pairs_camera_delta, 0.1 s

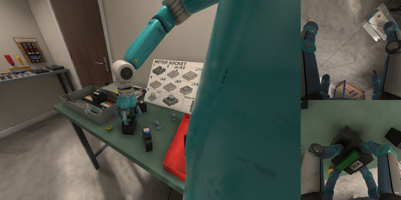R -96 84 459, -1 87 50, -10 49 -86, 41, tips 0 -25 122, 27 0 122, 0 29 122, -29 0 122. L -470 -35 -101, 0 87 50, 50 -43 75, 126, tips 0 73 123, 73 0 123, 0 -73 123, -73 0 123. Base. Head -60 30. Camera 367, 0 -87 -50

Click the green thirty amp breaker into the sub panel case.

R: position x=+0 y=-14 z=-9 grip=-15 thumb thumb_x=+0 thumb_y=+38 thumb_z=-30 index index_x=-49 index_y=+0 index_z=-48 middle middle_x=+0 middle_y=-50 middle_z=-50 ring ring_x=+51 ring_y=+0 ring_z=-48 | L: position x=+0 y=+0 z=+0 rotation rx=+0.0 ry=+0.0 rz=+0.0 thumb thumb_x=+0 thumb_y=+0 thumb_z=+0 | base forward=+0 left=+0 turn_left=+0.0 | head pan=+0.1 tilt=+0.0
